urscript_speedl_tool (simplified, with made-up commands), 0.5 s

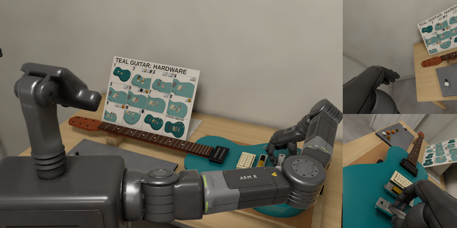R 344 724 903, 1 100 0, -91 1 42, 15, tips 14 32 124, 23 62 125, 6 62 125, -10 43 56, -22 42 51. L -527 357 920, 1 100 1, -1 1 -100, 96, tips 15 12 123, 21 -106 124, 4 -106 125, -13 -107 122, -28 -104 102. Base. Camera 817, -1 51 86, 100 2 0

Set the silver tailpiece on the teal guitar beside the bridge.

right: speedl(in_tool([-0.001, 0.001, 0.010, 0.00, 0.00, 0.00]), a=5)
right: rq_move(254)
right: set_thumb([0.000, 0.000, 0.000])
right: set_index([0.000, 0.000, 0.000])
right: set_middle([0.000, 0.000, 0.000])
right: set_ring([0.000, 0.000, 0.000])
right: set_little([0.000, 0.000, 0.000])
left: speedl(in_tool([0.000, 0.000, 0.000, 0.00, 0.00, 0.00]), a=5)
left: rq_move(0)
left: set_thumb([0.000, 0.000, 0.000])
left: set_index([0.000, 0.000, 0.000])
left: set_middle([0.000, 0.000, 0.000])
left: set_ring([0.000, 0.000, 0.000])
left: set_little([0.000, 0.000, 0.000])
set_base([0.000, 0.000, 0.000])
